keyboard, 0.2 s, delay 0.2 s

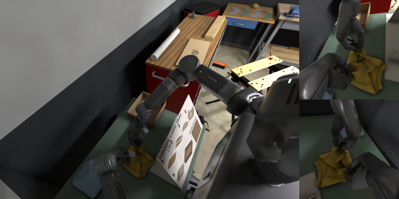R -76 781 331, 31 92 -22, -94 26 -22, 0, tips 15 45 122, 21 58 125, 4 55 124, -13 53 122, -27 55 109. L -133 780 241, 29 95 -15, 17 -21 -96, 0, tips 16 -46 121, 21 -60 125, 4 -55 123, -12 -54 122, -27 -56 110. Base. Camera 1689, -2 76 65, 100 2 0

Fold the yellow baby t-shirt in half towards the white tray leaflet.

R> d1 f1 s1 l1 L> d2 f1 s1
